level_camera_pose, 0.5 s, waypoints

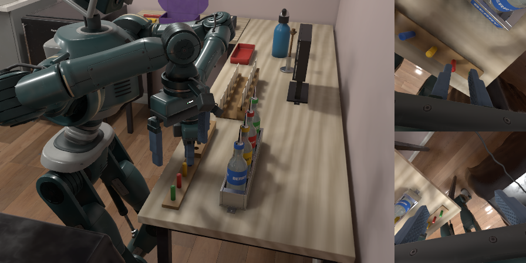R -24 429 692, 0 100 0, -71 0 -71, 110. L -12 649 995, 0 100 0, 16 0 -99, 28. Base. Camera 773, 1 49 87, 100 -2 0
R494607423500600500429500429110 L497662499500600500516500401028 B500500500

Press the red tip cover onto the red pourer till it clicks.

L490671500500600500516500401028
